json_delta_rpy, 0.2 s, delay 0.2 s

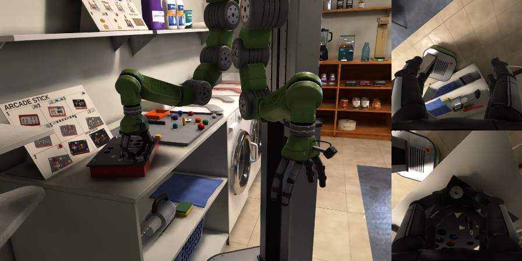R 475 44 72, -1 0 -100, 95 31 -1, 25, tips 18 -21 147, 18 21 146, -18 9 142, -18 -8 142. L 86 440 75, 0 0 -100, 92 39 0, 126, tips 18 74 147, 18 -74 147, -18 -74 147, -18 74 147. Base. Camera 498 1123 477, -20 -93 -29, -97 23 -5

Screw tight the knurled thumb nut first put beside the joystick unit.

{"right": {"position": {"x": 4.2, "y": 6.9, "z": -0.1}, "rotation": {"roll": 0.0, "pitch": 0.2, "yaw": 24.6}, "grip": 0.26, "thumb": {"thumb_x": 0.0, "thumb_y": 0.9, "thumb_z": 0.0}, "index": {"index_x": 0.0, "index_y": -1.1, "index_z": 0.0}, "middle": {"middle_x": 0.0, "middle_y": 1.8, "middle_z": 0.6}, "ring": {"ring_x": 0.0, "ring_y": -2.6, "ring_z": 1.2}}}
